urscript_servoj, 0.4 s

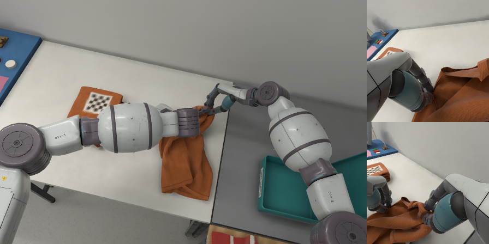R joints -43 117 74 78 137 -54 -14, 830 -384 93, -22 50 -84, 92 39 -1, 0, tips 21 52 151, 31 67 154, 6 66 153. L joints 130 -3 -98 78 64 -103 121, 788 -211 29, 0 -1 -100, -74 -68 1, 0, tips 22 -51 151, 30 -70 154, 6 -66 151. Torso joints 270. Base. Camera 295 -201 986, 47 -8 -88, -3 -100 7
servoj([-0.7509, 2.0342, 1.2834, 1.3600, 2.3864, -0.9497, -0.2397]) # right
rq_move(255) # right
set_thumb([0.021, 0.052, 0.151]) # right
set_index([0.031, 0.067, 0.154]) # right
set_middle([0.006, 0.066, 0.153]) # right
servoj([2.2728, -0.0476, -1.7056, 1.3568, 1.1193, -1.7918, 2.1082]) # left
rq_move(255) # left
set_thumb([0.022, -0.051, 0.151]) # left
set_index([0.030, -0.070, 0.154]) # left
set_middle([0.006, -0.066, 0.151]) # left
set_torso([0.270])
set_base([0.000, 0.000, 0.0000])

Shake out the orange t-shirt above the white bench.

servoj([-0.7209, 2.0087, 1.2693, 1.4071, 2.3560, -0.9212, -0.1813]) # right
set_thumb([0.025, 0.071, 0.144]) # right
set_index([0.029, 0.052, 0.147]) # right
set_middle([0.007, 0.061, 0.150]) # right
servoj([2.3015, -0.0196, -1.6804, 1.4003, 1.1178, -1.7917, 2.0585]) # left
set_thumb([0.024, -0.070, 0.143]) # left
set_index([0.029, -0.054, 0.148]) # left
set_middle([0.006, -0.065, 0.151]) # left
